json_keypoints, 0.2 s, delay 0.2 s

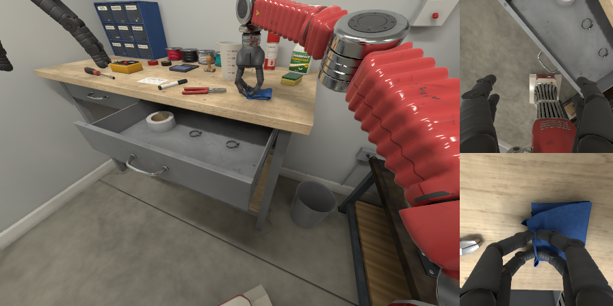R 721 -315 913, -2 -4 -100, -61 -79 4, 0, tips 19 -8 144, 18 6 143, -18 8 143, -18 -8 143. L 582 145 1072, 0 0 -100, 0 -100 0, 126, tips 18 74 147, 18 -74 147, -18 -74 147, -18 74 147. Camera 186 -30 1130, 70 -27 -66, -36 -93 0
{"right": {"points": [722.9, -309.9, 1032.9, 727.1, -306.6, 912.6, 714.9, -322.5, 913.4], "thumb": [18.7, -8.3, 143.6], "index": [18.4, 6.2, 142.6], "middle": [-18.4, 8.1, 142.8], "ring": [-18.4, -7.8, 143.1]}, "left": {"points": [581.9, 145.5, 1192.3, 581.7, 72.3, 1072.3, 581.7, 218.4, 1072.2], "thumb": [18.4, 74.0, 146.6], "index": [18.4, -74.0, 146.6], "middle": [-18.4, -74.0, 146.6], "ring": [-18.4, 74.1, 146.5]}}

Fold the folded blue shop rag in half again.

{"right": {"points": [726.5, -316.6, 1046.6, 730.3, -313.5, 926.3, 717.5, -328.7, 927.2], "thumb": [18.5, 13.7, 131.1], "index": [18.4, -24.5, 122.1], "middle": [-18.4, -24.0, 122.5], "ring": [-18.4, 24.5, 121.8]}, "left": {"points": [582.5, 145.2, 1192.0, 582.4, 72.1, 1072.0, 582.4, 218.2, 1071.9]}}
